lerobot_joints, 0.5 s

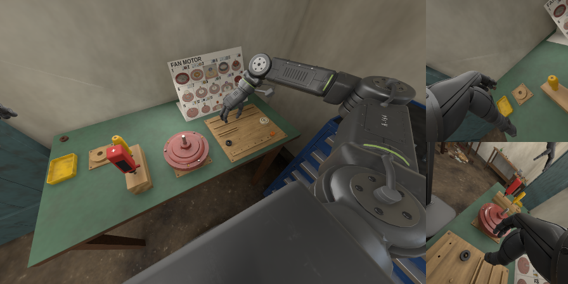R joints 85 72 -88 98 123 -71 -67, 459 -293 169, -1 1 -100, 6 100 1, 41, tips 12 13 105, 20 66 105, 5 66 105, -8 34 56, -18 33 50. L joints 147 61 -129 114 90 -67 50, 502 269 348, 0 0 -100, -100 0 0, 81, tips 13 10 103, 18 -89 104, 3 -90 105, -11 -90 102, -24 -88 86. Torso joints 715. Base. Camera 119 -35 569, 53 -27 -80, -46 -89 0
{"right_j1.pos": 85.4, "right_j2.pos": 72.2, "right_j3.pos": -88.2, "right_j4.pos": 98.3, "right_j5.pos": 122.5, "right_j6.pos": -71.0, "right_j7.pos": -66.8, "right_grip.pos": 50, "right_thumb_x.pos": 12.4, "right_thumb_y.pos": 12.6, "right_thumb_z.pos": 104.7, "right_index_x.pos": 19.6, "right_index_y.pos": 65.5, "right_index_z.pos": 105.4, "right_middle_x.pos": 5.1, "right_middle_y.pos": 66.0, "right_middle_z.pos": 105.5, "right_ring_x.pos": -8.5, "right_ring_y.pos": 33.7, "right_ring_z.pos": 55.5, "right_little_x.pos": -17.9, "right_little_y.pos": 32.9, "right_little_z.pos": 50.4, "left_j1.pos": 146.9, "left_j2.pos": 60.9, "left_j3.pos": -128.7, "left_j4.pos": 113.9, "left_j5.pos": 90.4, "left_j6.pos": -66.9, "left_j7.pos": 49.7, "left_grip.pos": 100, "left_thumb_x.pos": 12.7, "left_thumb_y.pos": 10.3, "left_thumb_z.pos": 103.3, "left_index_x.pos": 17.7, "left_index_y.pos": -89.1, "left_index_z.pos": 104.2, "left_middle_x.pos": 3.3, "left_middle_y.pos": -89.6, "left_middle_z.pos": 105.2, "left_ring_x.pos": -10.5, "left_ring_y.pos": -90.1, "left_ring_z.pos": 102.1, "left_little_x.pos": -23.7, "left_little_y.pos": -87.9, "left_little_z.pos": 85.7, "t1.pos": 715.4, "forward.pos": 0.0, "left.pos": 0.0, "turn_left.pos": 0.0}

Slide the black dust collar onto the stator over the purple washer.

{"right_j1.pos": 74.2, "right_j2.pos": 69.0, "right_j3.pos": -94.1, "right_j4.pos": 93.7, "right_j5.pos": 121.1, "right_j6.pos": -57.2, "right_j7.pos": -76.5, "right_grip.pos": 50, "right_thumb_x.pos": 12.8, "right_thumb_y.pos": 13.1, "right_thumb_z.pos": 104.5, "right_index_x.pos": 19.6, "right_index_y.pos": 65.7, "right_index_z.pos": 105.5, "right_middle_x.pos": 5.1, "right_middle_y.pos": 66.1, "right_middle_z.pos": 105.5, "right_ring_x.pos": -8.8, "right_ring_y.pos": 33.8, "right_ring_z.pos": 55.9, "right_little_x.pos": -17.2, "right_little_y.pos": 32.5, "right_little_z.pos": 50.4, "left_j1.pos": 146.9, "left_j2.pos": 60.9, "left_j3.pos": -128.7, "left_j4.pos": 113.9, "left_j5.pos": 90.4, "left_j6.pos": -67.0, "left_j7.pos": 49.6, "left_grip.pos": 100, "left_thumb_x.pos": 12.7, "left_thumb_y.pos": 10.3, "left_thumb_z.pos": 103.3, "left_index_x.pos": 17.7, "left_index_y.pos": -89.1, "left_index_z.pos": 104.2, "left_middle_x.pos": 3.3, "left_middle_y.pos": -89.6, "left_middle_z.pos": 105.2, "left_ring_x.pos": -10.5, "left_ring_y.pos": -90.1, "left_ring_z.pos": 102.1, "left_little_x.pos": -23.7, "left_little_y.pos": -87.9, "left_little_z.pos": 85.7, "t1.pos": 715.1, "forward.pos": 0.0, "left.pos": 0.0, "turn_left.pos": 0.0}
